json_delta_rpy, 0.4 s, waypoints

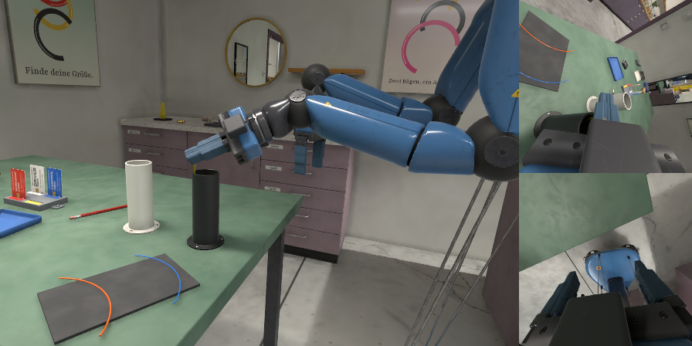R 461 9 981, 0 0 -100, 0 -100 0, 94. L 547 350 1044, 70 57 -43, 66 -29 69, 0. Camera 105 791 1169, 53 -81 -24, -83 -56 4

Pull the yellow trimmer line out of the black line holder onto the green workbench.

{"right": {"position": {"x": -0.2, "y": -0.1, "z": 0.1}}, "left": {"position": {"x": -0.6, "y": -0.4, "z": 154.2}, "rotation": {"roll": 0.0, "pitch": 0.1, "yaw": 0.0}}}
